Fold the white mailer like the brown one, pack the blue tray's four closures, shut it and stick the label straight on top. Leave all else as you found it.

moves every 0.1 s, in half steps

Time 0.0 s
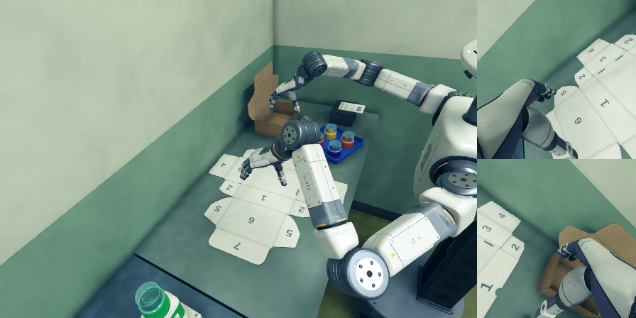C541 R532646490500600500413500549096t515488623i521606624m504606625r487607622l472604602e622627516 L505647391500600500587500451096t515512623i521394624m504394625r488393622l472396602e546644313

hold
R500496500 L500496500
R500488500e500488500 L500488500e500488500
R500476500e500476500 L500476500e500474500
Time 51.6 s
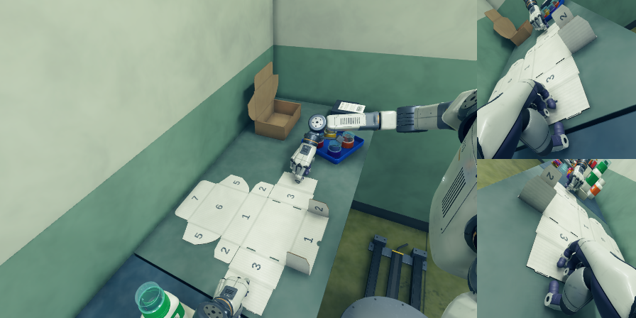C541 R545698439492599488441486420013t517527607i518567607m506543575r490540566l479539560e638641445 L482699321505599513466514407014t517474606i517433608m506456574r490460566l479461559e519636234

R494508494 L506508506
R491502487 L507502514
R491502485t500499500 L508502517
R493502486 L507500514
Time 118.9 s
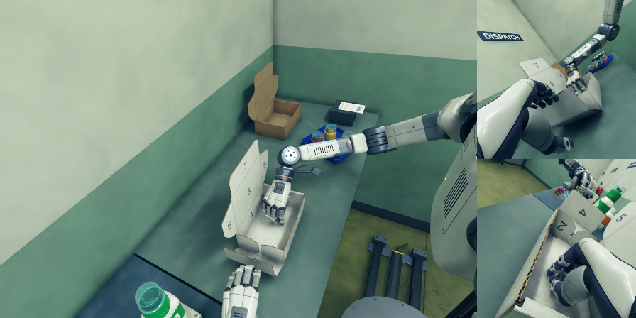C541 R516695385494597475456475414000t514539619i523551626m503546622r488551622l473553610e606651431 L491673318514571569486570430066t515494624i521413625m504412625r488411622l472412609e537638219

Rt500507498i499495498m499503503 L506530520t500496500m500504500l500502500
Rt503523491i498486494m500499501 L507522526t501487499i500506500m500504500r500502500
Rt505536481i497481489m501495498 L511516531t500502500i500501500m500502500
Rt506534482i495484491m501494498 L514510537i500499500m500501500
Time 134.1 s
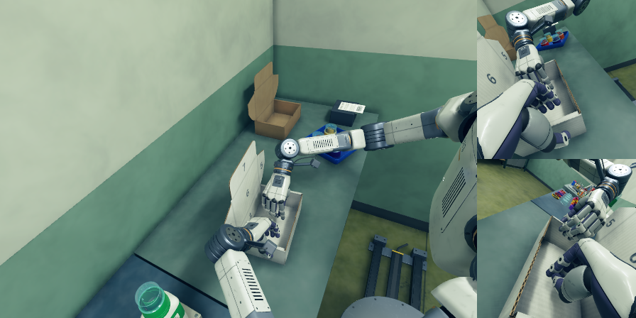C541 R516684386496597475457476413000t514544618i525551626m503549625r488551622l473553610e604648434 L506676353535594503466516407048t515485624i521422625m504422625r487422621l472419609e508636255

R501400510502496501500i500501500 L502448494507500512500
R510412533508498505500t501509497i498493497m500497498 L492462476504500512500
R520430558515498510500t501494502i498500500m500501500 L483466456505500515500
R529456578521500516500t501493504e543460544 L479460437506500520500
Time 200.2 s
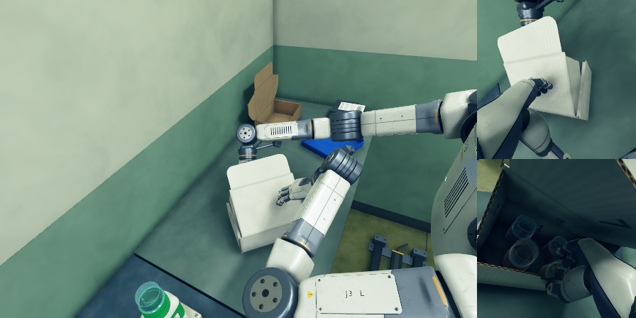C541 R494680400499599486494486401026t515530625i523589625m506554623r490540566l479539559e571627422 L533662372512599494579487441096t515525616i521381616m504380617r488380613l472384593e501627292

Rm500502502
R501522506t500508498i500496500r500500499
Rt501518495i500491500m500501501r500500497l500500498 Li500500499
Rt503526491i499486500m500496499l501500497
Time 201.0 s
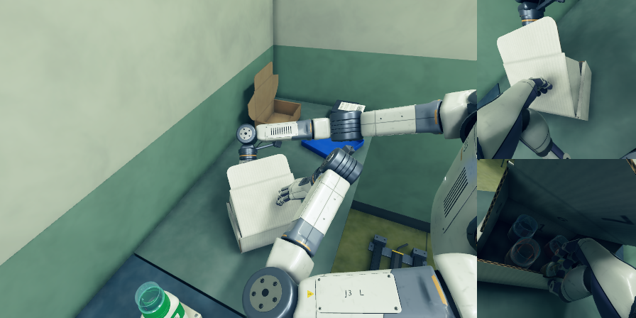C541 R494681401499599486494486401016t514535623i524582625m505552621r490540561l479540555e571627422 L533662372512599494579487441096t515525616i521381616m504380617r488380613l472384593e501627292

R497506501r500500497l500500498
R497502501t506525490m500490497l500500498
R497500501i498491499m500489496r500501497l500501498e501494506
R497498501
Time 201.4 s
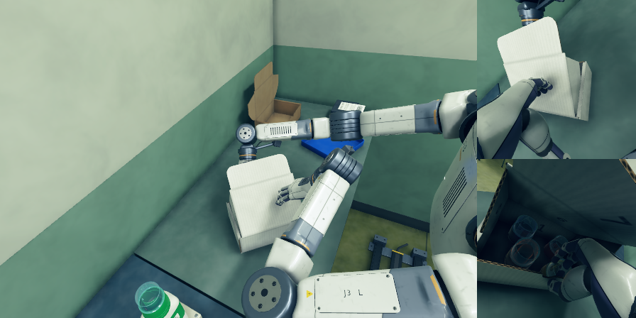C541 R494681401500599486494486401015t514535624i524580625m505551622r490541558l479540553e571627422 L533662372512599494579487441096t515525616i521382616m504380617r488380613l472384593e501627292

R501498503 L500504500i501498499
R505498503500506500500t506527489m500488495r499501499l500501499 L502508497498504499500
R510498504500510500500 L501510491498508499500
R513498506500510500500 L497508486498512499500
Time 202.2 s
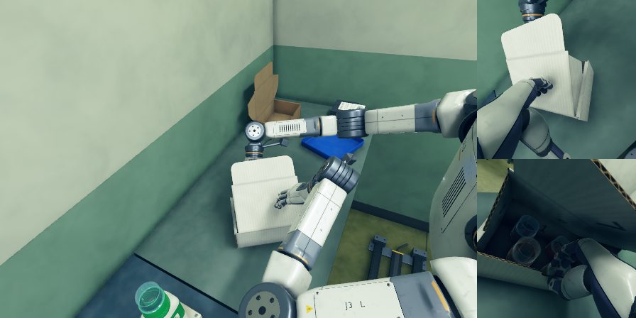C541 R498681403498599486482486403009t516537624i523571624m508552623r490543556l478542551e580631430 L531663367511599492571487431096t515525616i522381616m504380617r488380613l472384593e500627284

R523500508500518500500 L485500479500518500500
R526500507500518500500 L483500478500518500500
R527500506500518500500t504525490m497482490 L482500479500518500500
R528500504500518500500 L480500480498520499500e494480458
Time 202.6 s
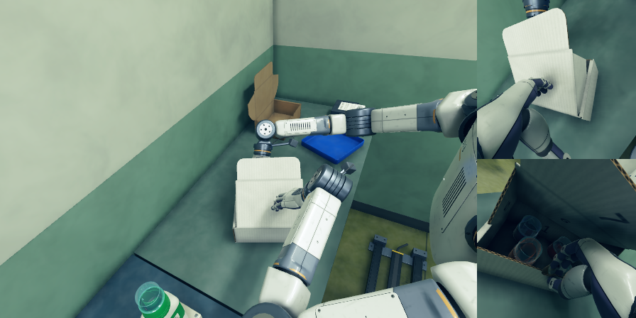C541 R503680405496599487470487405006t516538624i523567624m507552624r490543556l478542551e589634436 L528663363510599491561487422096t515525616i522381616m504380617r488380613l472384593e499624275

R528500501498520499500 L480498480498520499500i499500500
R527502498498524499500m498481489 L480498483500518500500
R525500497500528500500e552506526 L481500485500516500500
R525500495500530500500e553502524 L481500488500516500500i500499499
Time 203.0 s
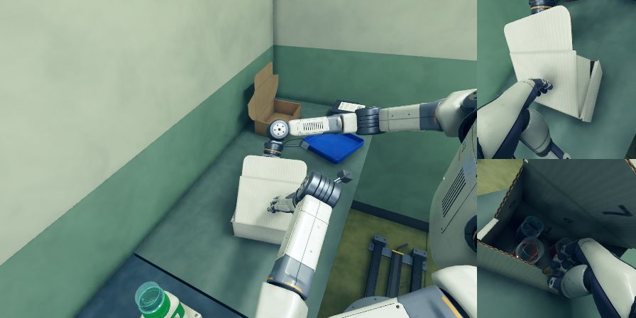C541 R509680405494599488455487412006t516538624i523566623m507552624r490543556l478542551e600636441 L523663359509599489550486415096t515525616i521382617m504380617r488380613l472384593e498621267

R520502494500528500500 L483500489500516500500
R519500493498526499500 L483500489500514500500
R516500494498522499500 L484500492500510500500
R512502496500518500500t504524490m497480488 L487500494500508500500
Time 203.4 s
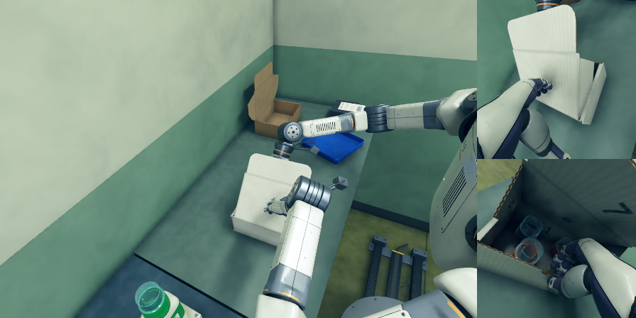C541 R513680403492599489440487422006t516538624i523566623m507552624r490543556l478542551e609637444 L520662357507599489541487410096t515525616i521382616m504380617r488380613l472384593e498619262

R508502498500514500500 L492500497500508500500
R506500499 Li501499500
hold
Li501498500
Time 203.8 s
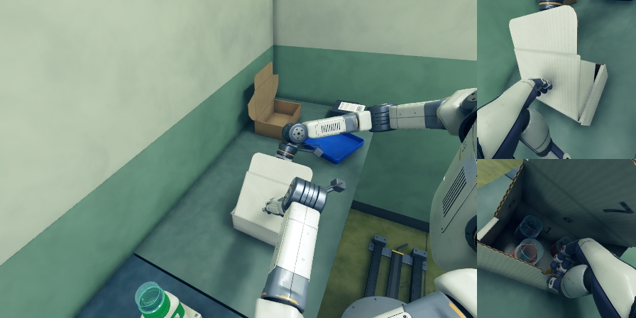C541 R514680403492599489435487425006t516538624i523566623m507551624r490543556l478542551e611637445 L519662356507599489538487409096t515525616i520382617m504380617r488380613l472384593e499618260

hold
R501502498500504500500 L500502500i502498499
R505502496500512500500 L496502500498506499500
R510500495500520500500 L491502499498510499500
R513500494498522499500 L488500500500510500500
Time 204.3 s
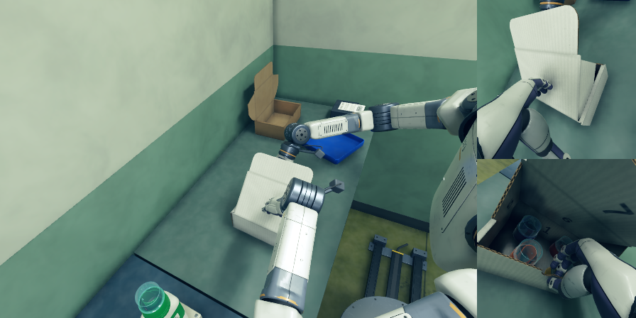C541 R515680403491599490430487430006t515537625i523566623m507552624r490543556l478542551e614637445 L518662356507599488535486407096t515525616i521382616m504380617r488380613l472384593e499618259

R514502493498524499500m497480487 L486500500500512500500
R515502491500528500500 L483500501500514500500
R518502490500530500500 L482500503500514500500
R518502487500532500500 L483498504500514500500i501498499
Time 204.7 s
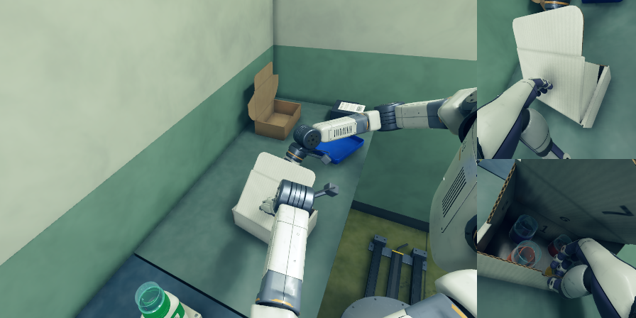C541 R518680401489599492418487444007t515537625i523566623m507552624r490543556l478542551e619638446 L514662356506599488527487404096t515525616i521381616m504380617r488380613l472384593e499617258

R518502487500534500500t506524490m497479486 L482498505498516499500
R517502485500534500500 L482500505498516499500
R516502482500536500500 L482500505500516500500
R517502480500538500500 L482500505500518500500
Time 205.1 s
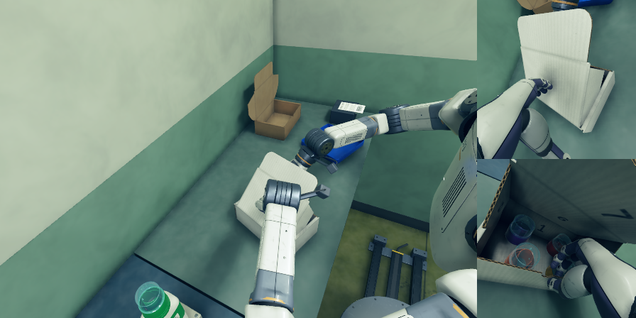C541 R522680399488599495407487465007t514536625i523566623m507552624r490543556l478542551e624641445 L510662357504599487516486402096t515525616i521381616m504380617r488380613l472384593e498616258

R516502479500538500500 L482498505500518500500i502498498
R512502477498540499500 L483498508500520500500
R511502476498540499500 L481496507500520500500
R511502476500540500500t508525490m497478485 L484494506500518500500
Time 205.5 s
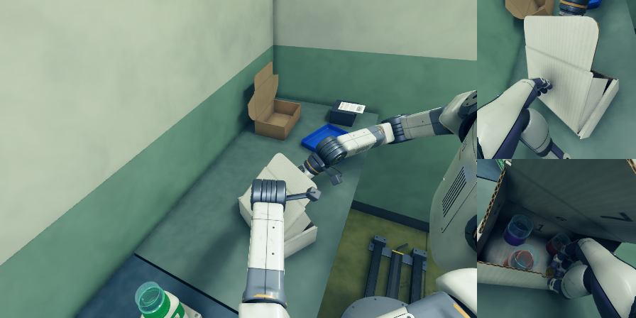C541 R524680395487599498401487492008t514536625i523566623m507552624r490543556l478542551e626648439 L506661358503599487502487401096t515525616i521381615m504380617r488380613l472384593e498615259

R509502475502540501500e490540463 L484494506500518500500
R507502474500540500500 L486494507500518500500i501499500
R506502475500538500500 L486494507500518500500e494488513
R504502474500538500500 L488494507499518502500i501499501
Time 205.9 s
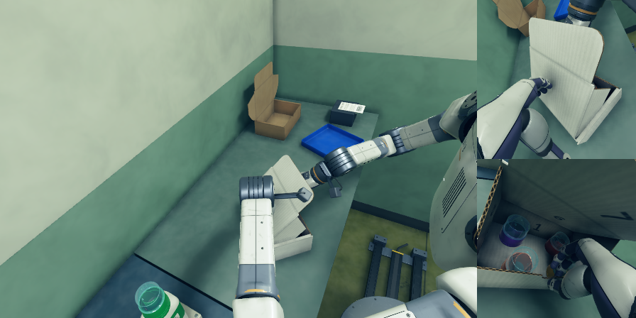C541 R526680390487599502403486518008t513536625i523566623m507552625r490543556l478542551e623656431 L503660360501599487489487401096t515525616i521380615m504380617r488380613l472384593e497613261

R503502473500538500500 L488496507497518501500i501500501
R502502475500536500500t510526490 L490496505498516499500
R501502477500534500500 L490494505500516500500
R498502480500532500500 L491494504500514500500
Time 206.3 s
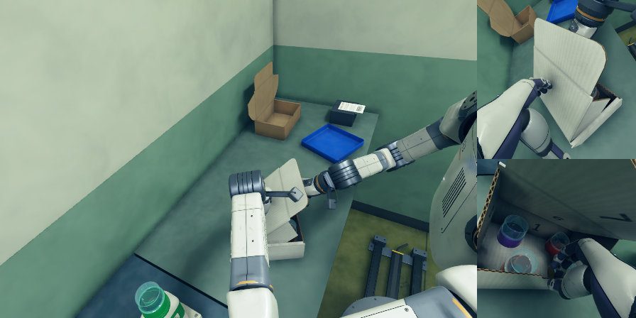C541 R527680385487599505410486542008t513536625i523566623m507552625r490543556l478542551e618663421 L501659361499599486478486403096t515525616i521380616m504380617r488380613l472384593e496612264

R497502479500530500500 L492496505500514500500i502501500
R496502481501528498500 L492498505500512500500
R496502483501526498500 L493498503500512500500
R496502488500524500500 L494498501500512500500
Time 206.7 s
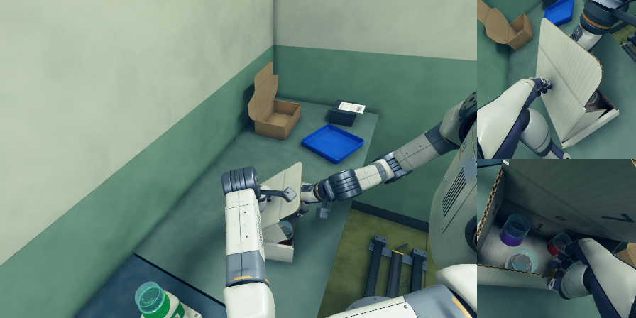C541 R526680381489599507420487558008t514536625i523566623m507552624r490543556l478542551e612667412 L499658362498599487469487406096t515525616i521381616m504380617r488380613l472384593e496612265

R496502491502518501500 L496498502i502501501
Re486500489 L497500501497504501500
R498502499
L500502500500502500500
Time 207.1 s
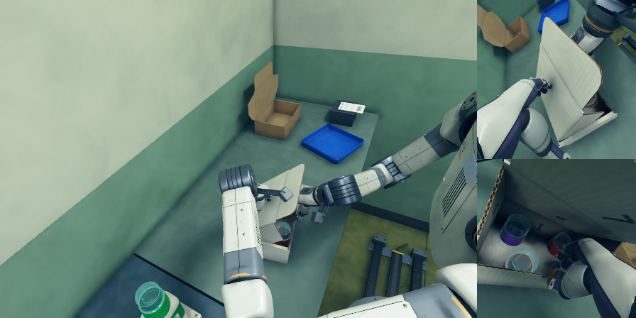C541 R526680380489599508424486564008t514536625i523566623m507552624r490543556l478542551e610667409 L498657362497599486466486407096t515525616i521380616m504380617r488380613l472384593e496612267

R500502500500502500500 Li502502501
hold
R498502499
R497502498500504500500
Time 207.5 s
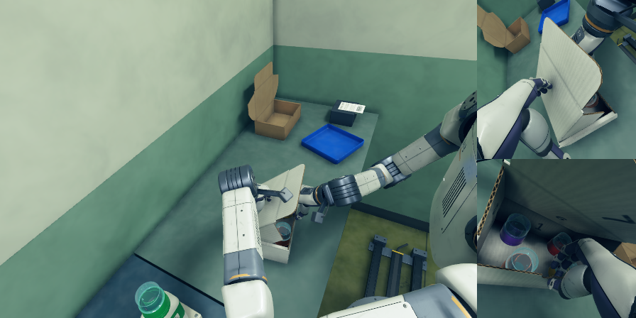C541 R526680380489599508424486564008t514536625i523566623m507552624r490543556l478542551e610668409 L498657362497599487466487407096t515525616i521381616m504380617r488380613l472384593e496612266

R496502495 L499500502i502502501
R496502491500506500500 L497500501
R496502488500506500500 L496500502
R494502487500508500500 L496502502
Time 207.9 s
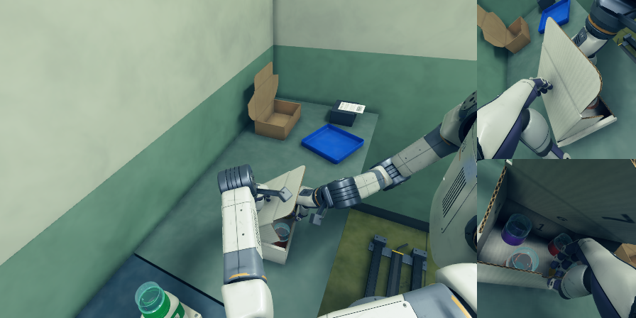C541 R525680378489599509426486566008t514536625i523566623m507552624r490543556l478542551e609668407 L498657363497599487466487407096t515525616i521382616m504380617r488380613l472384593e496612267

R495502490 Li502501501
R494502491500506500500 L497500501
R494502494 L497500501i502500500
R496502495500504500500
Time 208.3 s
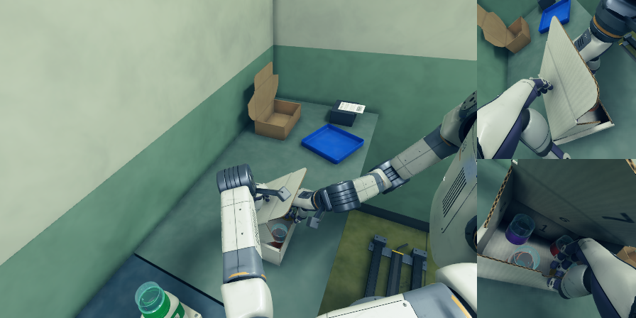C541 R525680377490599509429486569007t515537625i523566623m506552624r490543556l478542551e607668404 L497657363497599487466487407096t515525616i521383617m504380617r488380613l472384593e496612267

R498502496 L499502502i502499500
Li502499500
hold
Li502499499
hold
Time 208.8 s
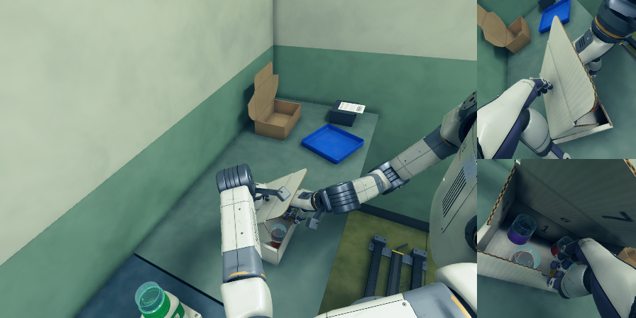C541 R524680376490599509429486569007t515537625i523566623m506552624r490543556l478542551e606668403 L497657363497599487466487407096t515525616i521382616m504380617r488380613l472384593e496612267

R498500499t505514495m498487492
Rt500501500m500499500
R497498501t500498500i500502500m500502500
R499496502t499497500i500504500m499504500
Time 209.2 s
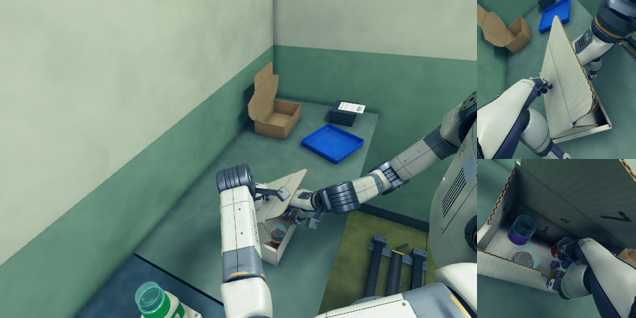C541 R524680376490599509429487569011t515534625i523568623m507553625r490543556l478542551e606668403 L497657363497599487466487407096t515525616i522381616m504380617r488380613l472384593e496612267

Rt500488499i500510501m499513500r500499502l500499501
R502496501t500475498i500522502m500522500r500498504
R503496502t500477499i501522502m499526501r500496505l501498505e499496509
R508494505t500486499i501512500r500498506l501499504 Li500500501
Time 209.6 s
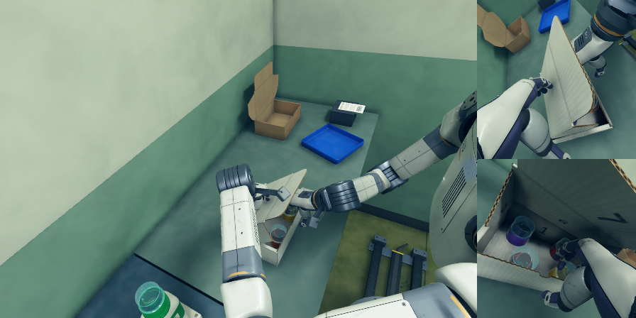C541 R525679377490599509429486569058t515511624i523590626m507578625r490540560l478540554e606668404 L497657363497599487465487407096t515525616i522381616m504380617r488380613l472384593e496612267

R513496509500498500500t500496500i501500499r500500504
R519498512500494500500i500494500m500503500r500501503l500500502
R523502517500492500500i500493500r500500502 Li500501500
R524504518500490500500t500501500r500500502l500500502
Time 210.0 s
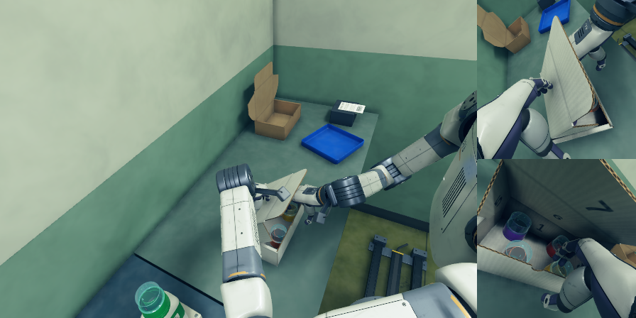C541 R529679379489599509426486566059t515510624i524584625m506583625r490540564l478540557e610668408 L497657363497599487465487407096t515525616i522381616m504380617r488380613l472384593e496612267

R521504518500490500500r500500502l500500502 Li500501500
R521504516500492500500 Li499501500
R517502514500492500500
R514502511500494500500l501500501
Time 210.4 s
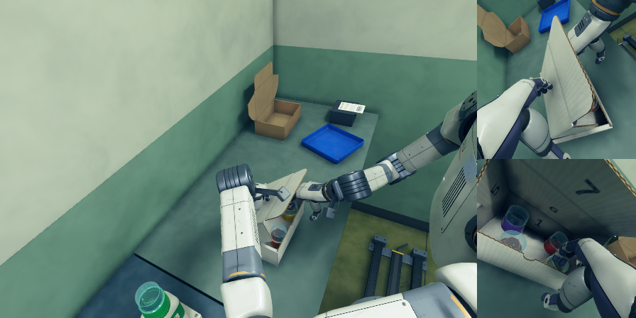C541 R533679383489599508422486561058t515510624i524583625m506583625r490541566l478540559e616667413 L497657363497599487465487407096t515525616i521382616m504380617r488380613l472384593e496612267

R511502509500496500500
R508502505
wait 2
Li500499500
hold
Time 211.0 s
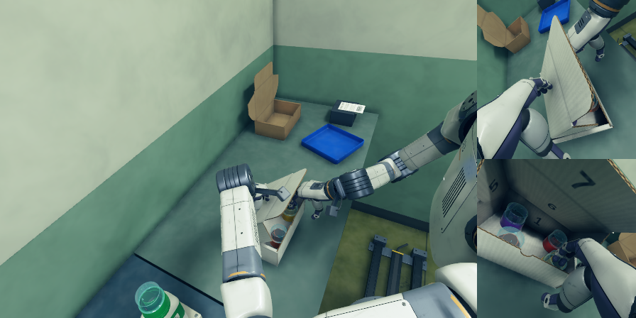C541 R534680383489599508422486561057t515510624i524583625m506583625r490541566l479539560e619667414 L497657363497599487465487407096t515525616i521381616m504380617r488380613l472384593e496612267

hold
R501506503
R502510504500502500500
R502510501 Li501501500
R500510500
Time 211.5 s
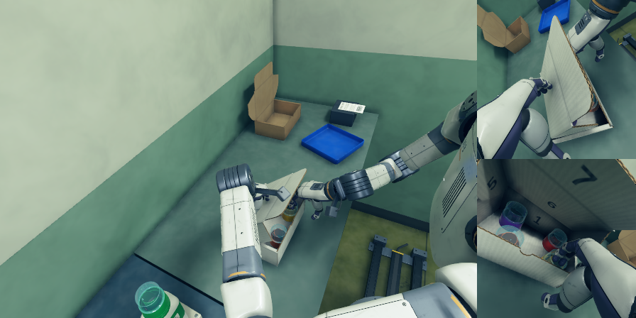C541 R534681384488599508422486561058t515510624i524583625m507583625r490541566l479539560e619667414 L497657363497599487465487407096t515525616i521381616m504380617r488380613l472384593e496612267

R496508500
R488508500
R481508497m500501501
R474508496
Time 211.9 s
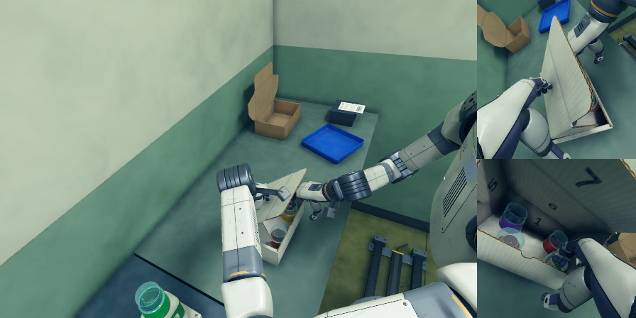C541 R532681384488599509422485561057t515510624i524583625m506581624r490541566l479539560e618667414 L497657363497599487465487407096t515525616i521381616m504380617r488380613l472384593e496612267

R474508496m500503502
R476508497e479498496
R483508496m501504502e484496499 Li501500501
R489508498
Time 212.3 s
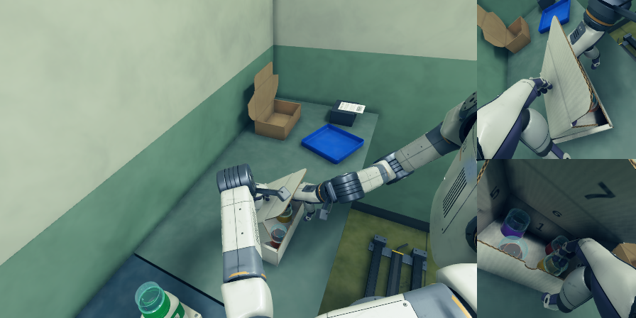C541 R528681383488599509423485561057t515510624i524583625m505582625r490541566l479539560e614667413 L497657363497599487466487407096t515525616i521381616m504380617r488380613l472384593e496612267

R497504498m501504502
R499498497m501505502
R499496490
R498494480 Li501501500
